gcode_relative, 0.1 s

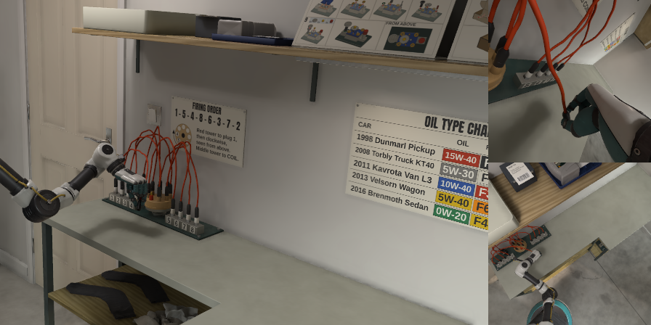R 448 -567 922, -8 -23 -97, 18 -96 22, 3, tips 16 33 125, 17 58 126, 7 45 63, -10 43 56, -22 42 51. Base. Camera -1203 -1607 1595, 90 35 -25, 37 -93 6

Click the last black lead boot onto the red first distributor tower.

G91 G1 X6.1 Y5.4 Z4.2 A0.9 B-3.3 C-1.9 S0.0
